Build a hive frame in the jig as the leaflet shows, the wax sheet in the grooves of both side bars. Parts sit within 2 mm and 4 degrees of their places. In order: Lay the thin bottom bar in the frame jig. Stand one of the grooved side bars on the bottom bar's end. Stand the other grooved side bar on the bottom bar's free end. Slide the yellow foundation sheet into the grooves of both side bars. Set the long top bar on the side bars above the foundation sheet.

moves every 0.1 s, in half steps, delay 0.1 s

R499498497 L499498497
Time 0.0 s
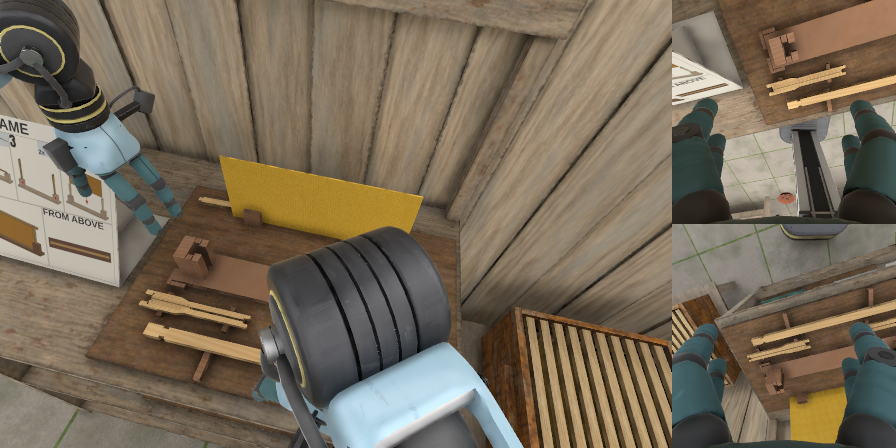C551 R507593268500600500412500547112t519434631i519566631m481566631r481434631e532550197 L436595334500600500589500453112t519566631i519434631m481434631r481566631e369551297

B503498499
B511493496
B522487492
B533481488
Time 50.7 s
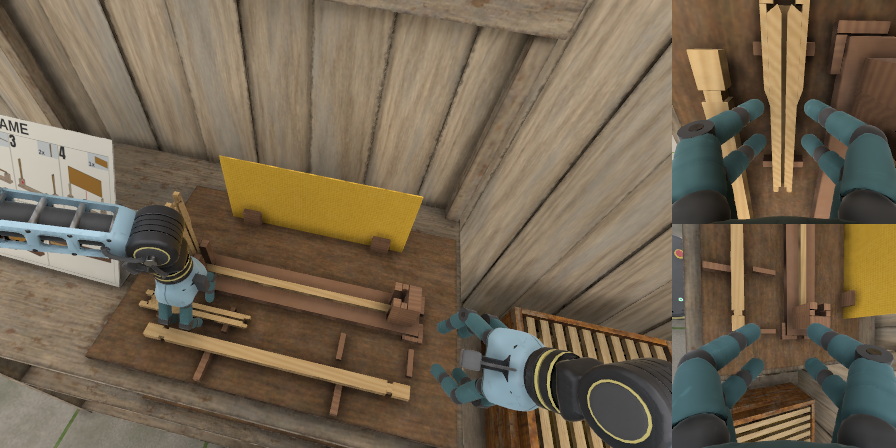C551 R551618292467582546519458589039t519472631i519528631m481528631r481472631e577580190 L446658323499600500520501598034t519525631i519475631m481475631r481525631e376578307

R496498499
hold
hold
hold
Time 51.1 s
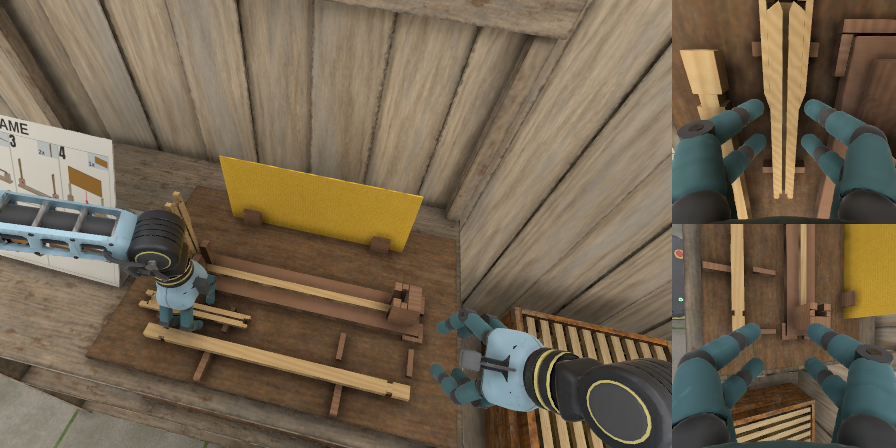C551 R551618292467582546519458589039t519472631i519528631m481528631r481472631e577580190 L446659323500600500520500598034t519525631i519475631m481475631r481525631e376579307

Lt500495500i500504500m500505500r500495500
hold
Lt500495500i500504500r500495500
Lt500495500i500504500m500505500r500495500
Lt500495500i500504500m500505500r500495500
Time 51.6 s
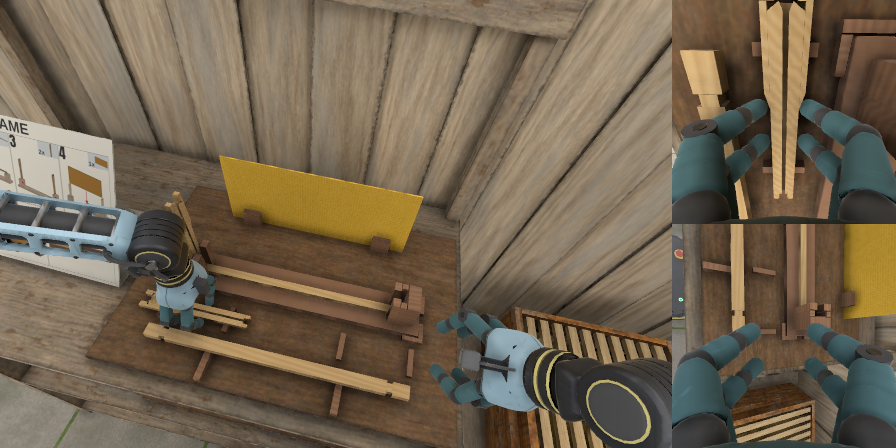C551 R551618292466582546519458589039t519472631i519528631m481528631r481472631e577580190 L446659323500600500520500598026t519521631i519478631m481479631r481521631e376579307

Lt500495500i500504500m500505500r500495500
Lt500497499i500505499m500505499r500495499
Lt500489496i500517494m500517493r500483493
Lt500482491i500528487m500528486r500472486
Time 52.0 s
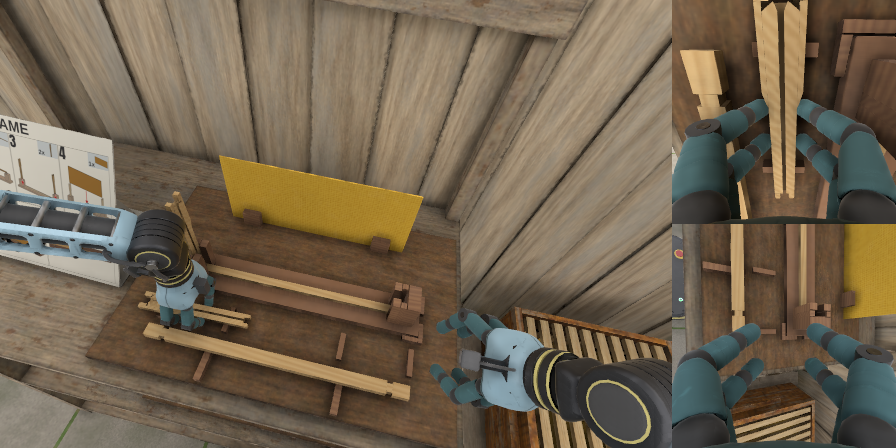C551 R551618292466582546519458589039t519472631i519528631m481528631r481472631e577580190 L446659323500600500520500598021t519518632i519480631m481481632r481518632e376579307

Lt500480490i500531484m500531483r500469483
L498494499
L498486499r500471484
L504472495496498499500
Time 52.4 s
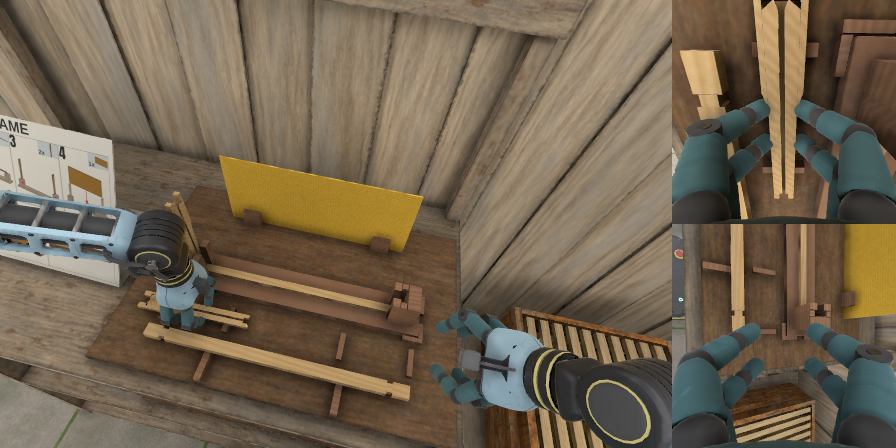C551 R551618292466582546519458589039t519472631i519528631m481528631r481472631e577580190 L446659323500600500520500598018t519516630i519482631m481482631r481516631e376578307

L514458486491492497500
L532446471481482493500
L555440454468470488500
L576436438457458484500
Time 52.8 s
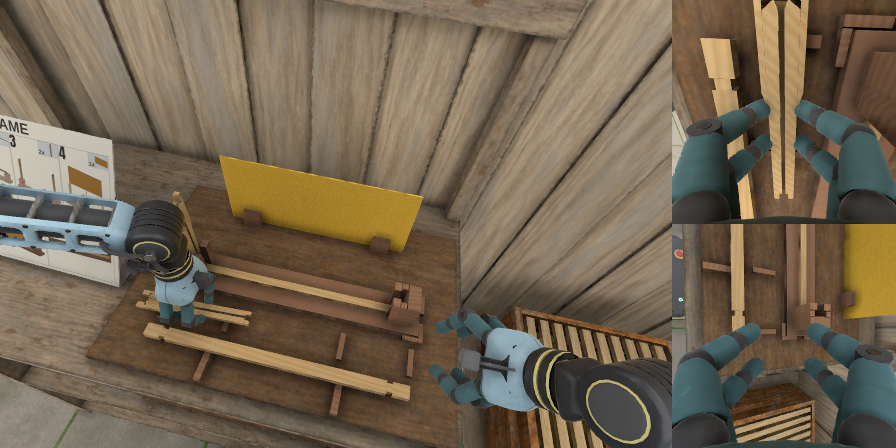C551 R551618292467582546519458589039t519472631i519528631m481528631r481472631e577580190 L449652320502600494515506599018t519516630i519482631m481482631r481516630e377577307

L589436426447450483500
L595436422441446480500
L597438423439444482500
L596440431438444483500
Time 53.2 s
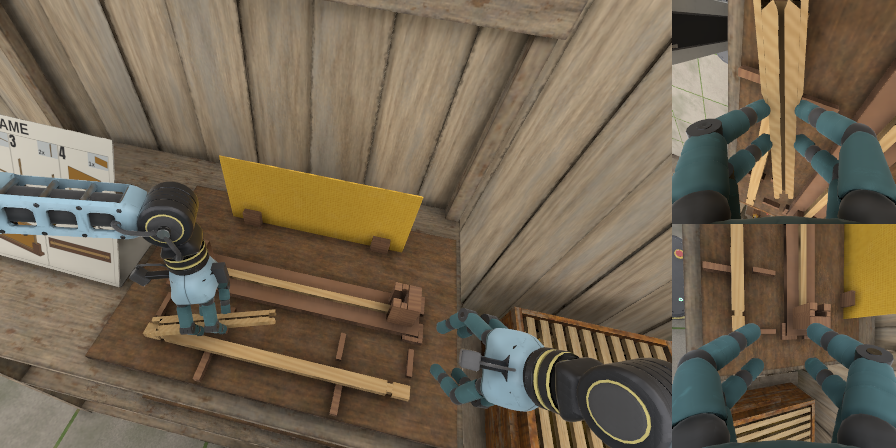C551 R551618292467582546519458589039t519472631i519528631m481528631r481472631e577580190 L464642309516594469490533594018t519516630i519482631m481482631r481516630e382579308

L595442439438444488500e533520510
L596442448436444494500e537518509
L593444455435444497500
L594446460434444499500
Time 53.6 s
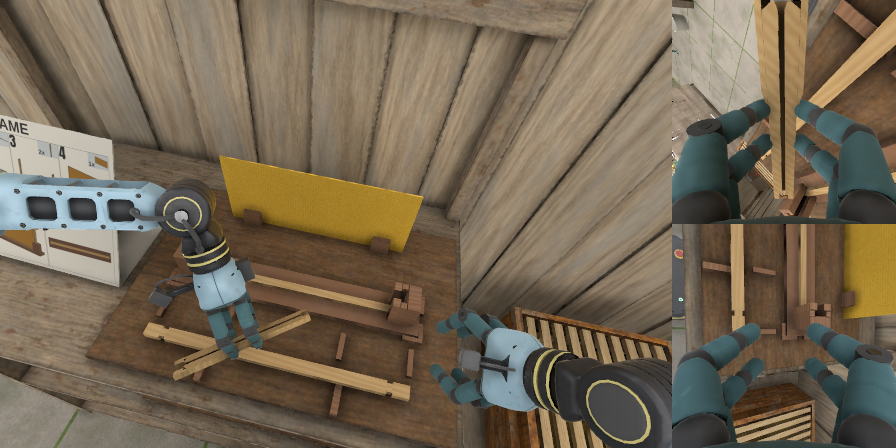C551 R551618292467582546519458589039t519472631i519528631m481528631r481472631e577580190 L480632299534578447467562571018t519516630i519482631m481482631r481516630e388581310

L590448465434444499500
L591450474435444502500
L588454488433444503500
L586458504432446505500
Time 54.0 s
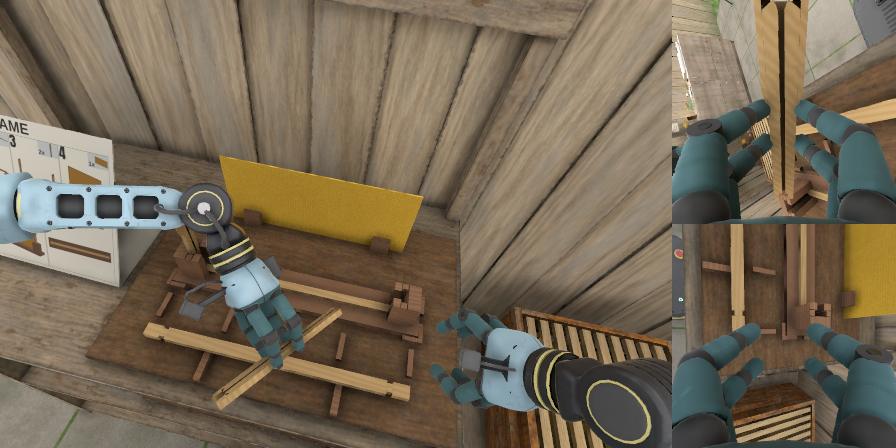C551 R551618292467582546519458589039t519472631i519528631m481528631r481472631e577580190 L495624293552557436450580532018t519516630i519482631m481482631r481516630e393586311

L584462520431448507500t500482492i500530484m500531483
L584466531431448507500
L584468537431448509500
L581470541431450509500
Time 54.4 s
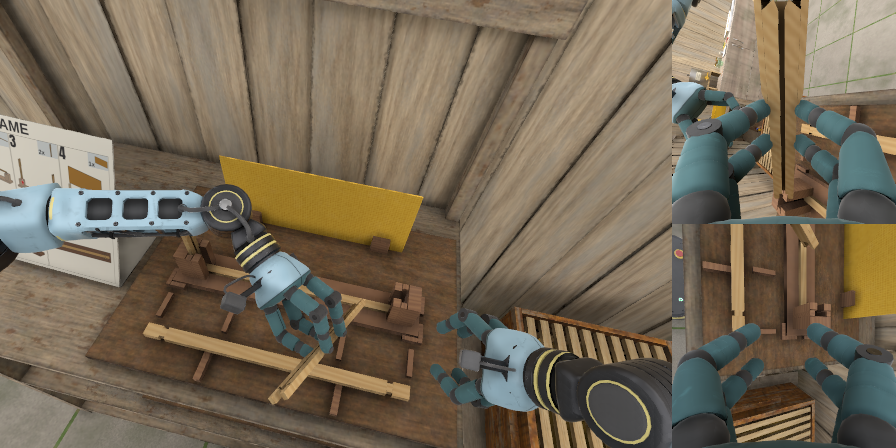C551 R551618292467582546519458589039t519472631i519528631m481528631r481472631e577580190 L508618295566538435444582491017t519516630i519482631m481482631r481516630e398590311

L577472545431450509500
L572476552428452510500
L564482562427452512500
L558486568427454512500
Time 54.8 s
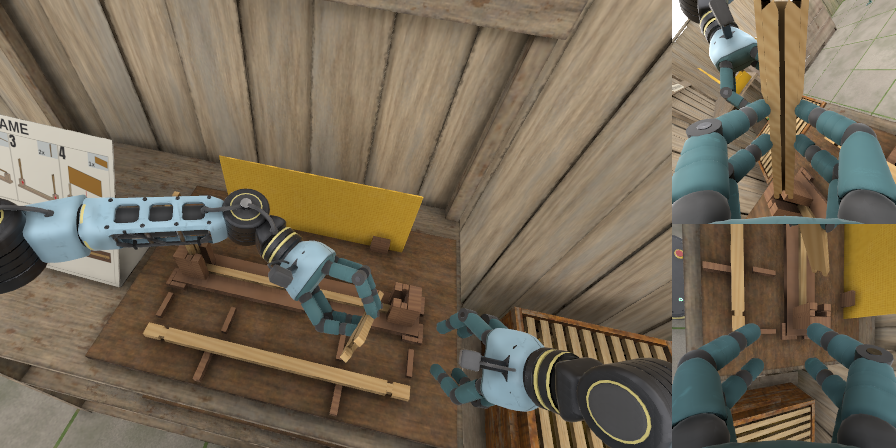C551 R551618292467582546519458589039t519472631i519528631m481528631r481472631e577580190 L523612304582517446449564442017t519516630i519482631m481482631r481516630e405596311

L553488575427456512500
L551492576427458512500
L551492576427458512500
L550500567435462510500
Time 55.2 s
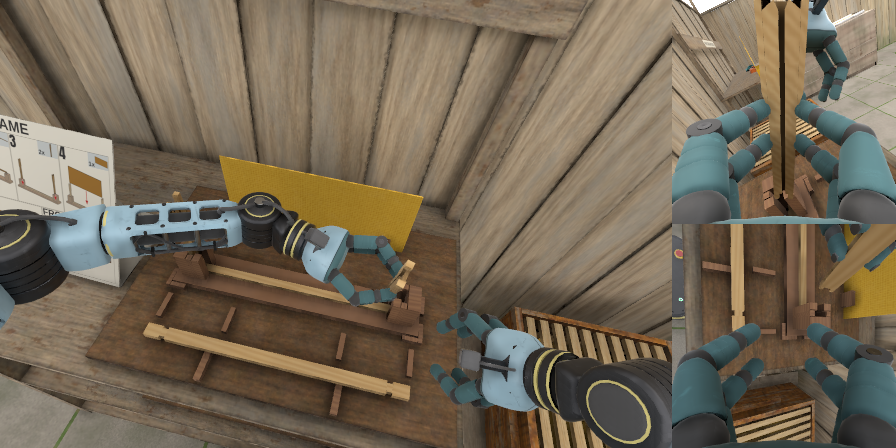C551 R551618292467582546519458589039t519472631i519528631m481528631r481472631e577580190 L532610316593504462463531412017t519516630i519482631m481482631r481516630e410599309

L549508552446468508500e544502491
L544516536462476505500e545500489
L534520519e540496491
L523518506490492503500e527500491
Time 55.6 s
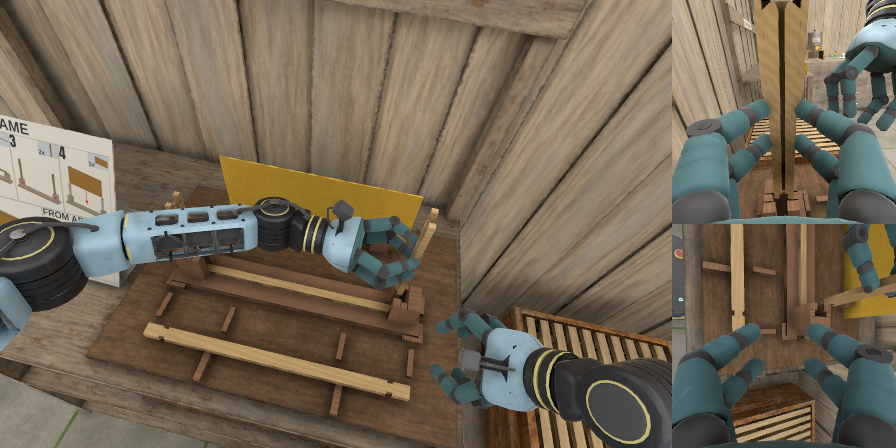C551 R551618292467582546519458589039t519472631i519528631m481528631r481472631e577580190 L540611325597499477477503403017t519516630i519482631m481482631r481516630e417599308

L510512502
hold
hold
hold
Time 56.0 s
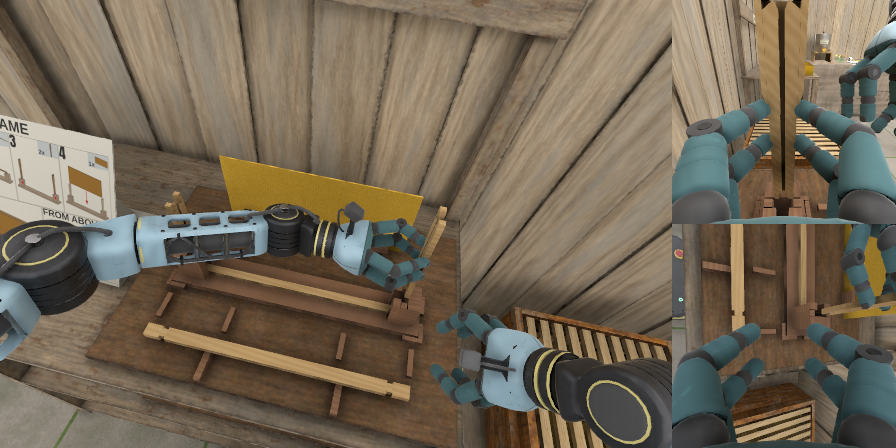C551 R551618292467582546519458589039t519472631i519528631m481528631r481472631e577581190 L542613326598500479479500402017t519516630i519482631m481482631r481516630e419599307

hold
hold
Lt500483493r500471485
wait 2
L496500499
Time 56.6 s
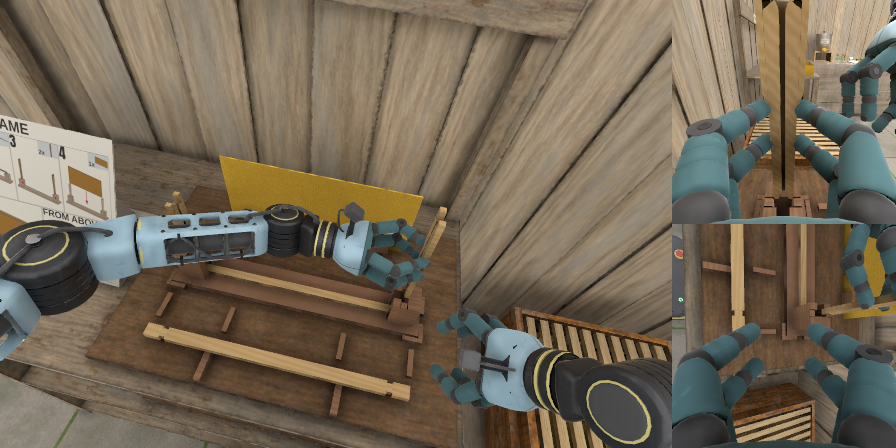C551 R551618292466582546519458589039t519472631i519528631m481528631r481472631e577581190 L542613326598500479479500402018t519516630i519482630m481483631r481516630e419599307

L497504497502498501500
L497512497503496499500
L498518495503494499500
L497526497
L497536497
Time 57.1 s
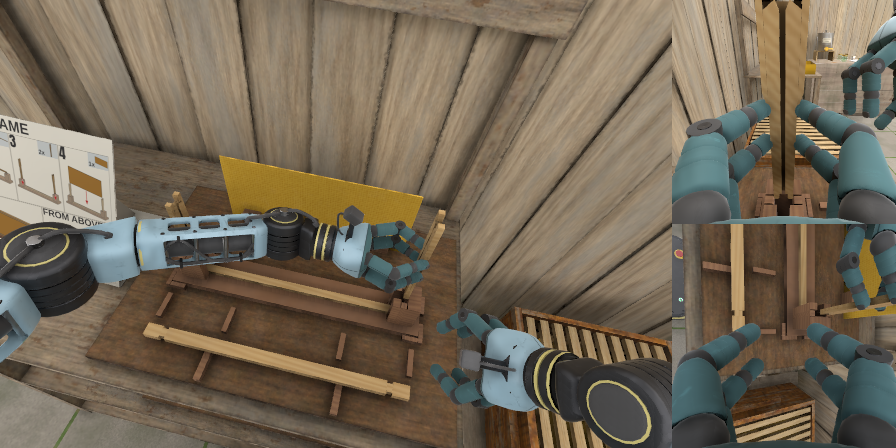C551 R551618292466582546519458589039t519472631i519528631m481528631r481472631e577581190 L542615326598500482482501402018t519516630i519482630m481483631r481516630e418602307

L497550497
L497562497501500498500
L496568499
L496566499
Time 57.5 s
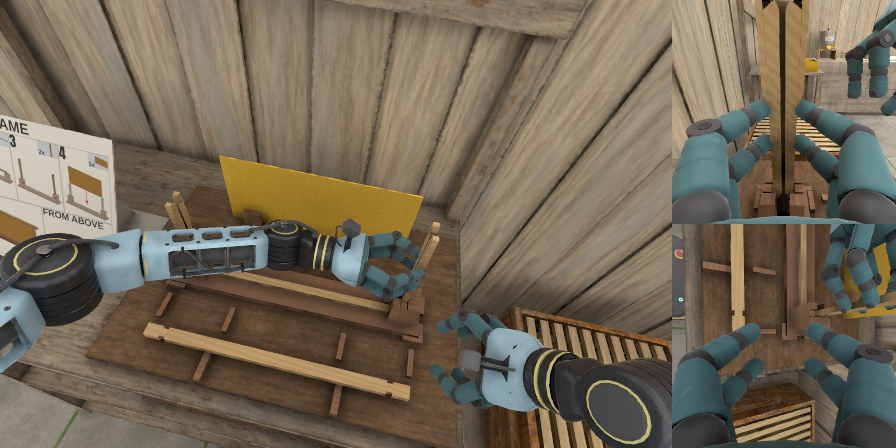C551 R551618292467582546519458589039t519472631i519528631m481528631r481472631e577581190 L542623325598499482482501402018t519516630i519482630m481483631r481516630e420607305

L497556497
L497544497
L499530497499500502500
L499520497
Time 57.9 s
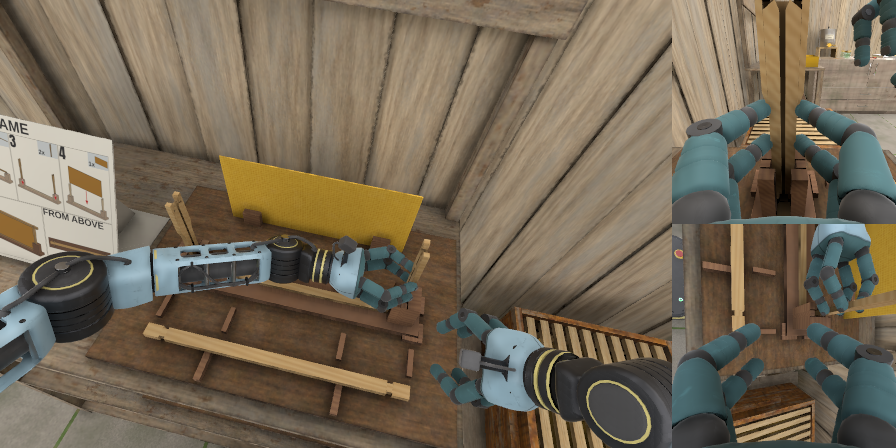C551 R551618292467582546519458589039t519472631i519528631m481528631r481472631e577581190 L542632325598499482482501402018t519516630i519482630m481483631r481516631e422612303

L499510497501500503500
hold
hold
hold
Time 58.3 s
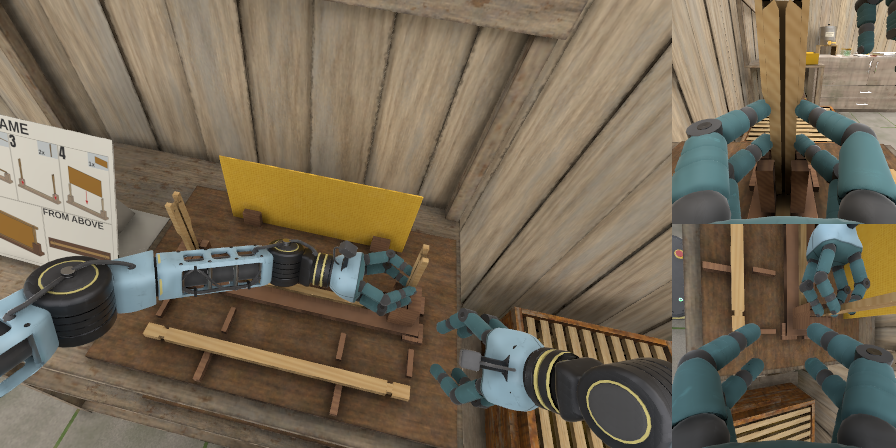C551 R551618292467582546519458589039t519472631i519528631m481528631r481472631e577581190 L543634325598500482482501402018t519516630i519482630m481483631r481516631e422612303

L494498498t500491497i500516494m500517493r500485494
L494498500t499500500i500501500m500499500r500499500
Lt500502500i500498500m500498500r500502500
Lt500504500i500496500m500496500r500504500
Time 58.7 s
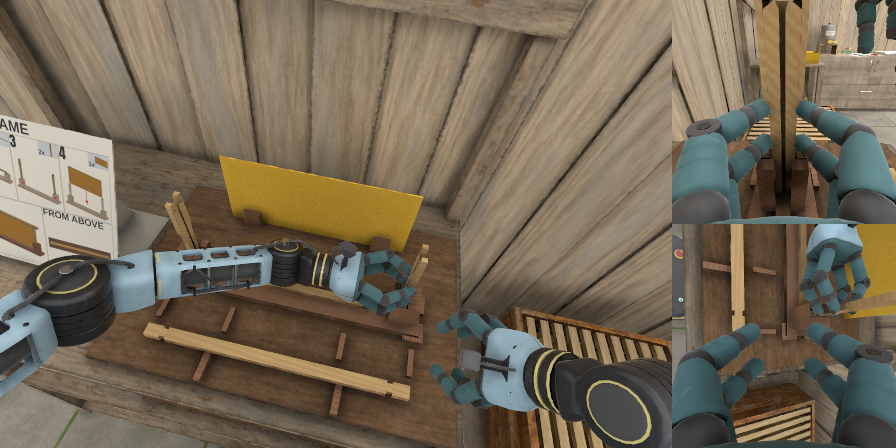C551 R551618292466582546519458589039t519472631i519528631m481528631r481472631e577581190 L542634325598500482482501402021t518518631i519480631m481481631r481518631e422612303

Lt500510500i500491500m500491500r500510500
Lt500511500i500490500m500491500r500510500
Lt500507500i500494500m500494500r500507500
Li500498500
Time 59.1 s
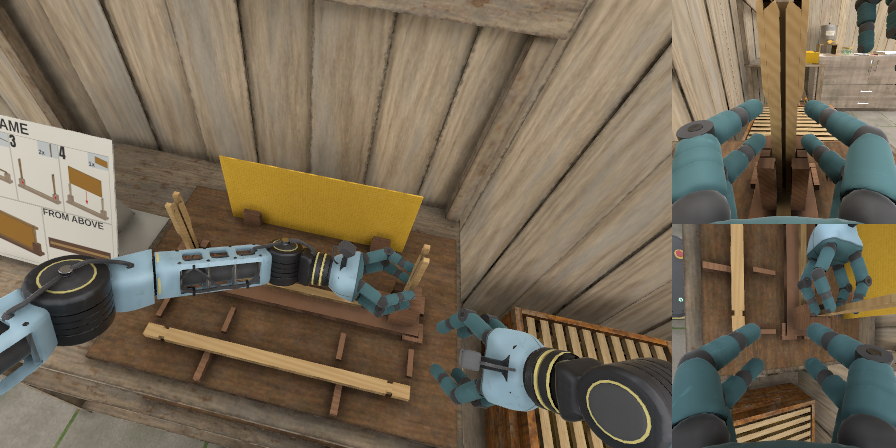C551 R551618292466582546519458589039t519472631i519528631m481528631r481472631e577581190 L542634326598500482482501402040t518528631i519472631m481473631r481527631e422612303

hold
R500490500498500499500t500502499i500497499m500497499r500503499 L492496499
R502476507496500500500t500509498i500486497m500486497r500513497 L483494500
R507448515491500501500t500503499i500496499m500496499r500503499 L464488499498498499500
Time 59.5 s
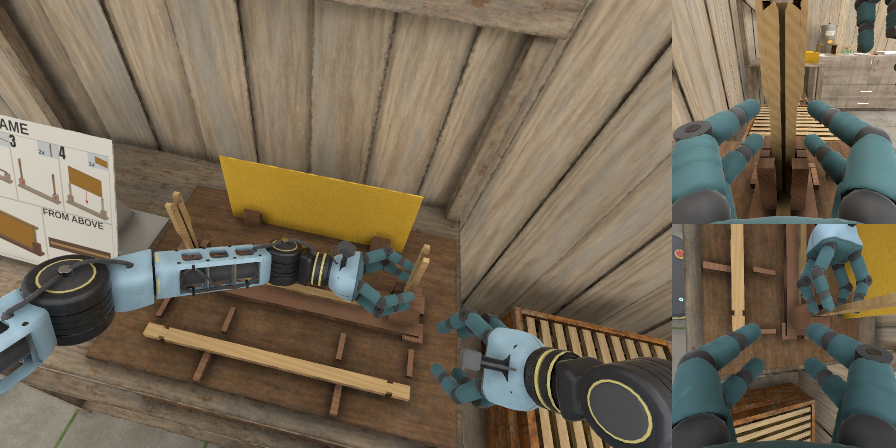C551 R551617292467583545519459589034t519474630i519525630m481525630r481475630e577581191 L541634326598500482482502402040t518528631i519472631m481472631r481528631e421612303

R513418528484500503500t500510498i500486497m500486497r500514497 L441480498498496499500
R512396543480500503500t500498501i500502501m500502501r500498501 L417470489500490500500
R505388555477500504500t500506499i500491498m500491498r500509498 L396456476499484502500
R488398572482500504500t500497501i500506502m500506502r500494502e513530673 L384440462499478502500
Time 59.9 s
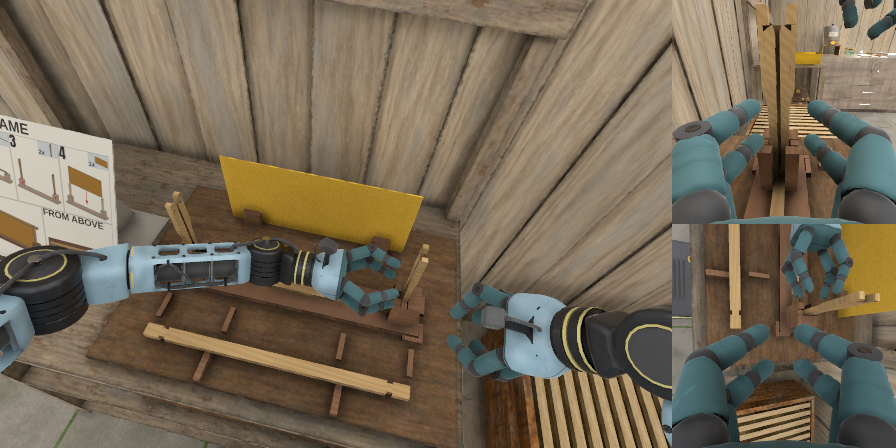C551 R554605297465585539519466592022t519479630i519517629m481518629r481482629e581584201 L533631325599500486486501401040t518528631i519472631m481472631r481528631e411612306

R467418588486500503500t500498501e498516674 L382426450499472502500e393496501
R447438604i500507502e481504668 L394412440499466502500e366518476
R434456616e465494658 L408400432499460504500e391534466
R425466622 L417394429499454504500e421542465
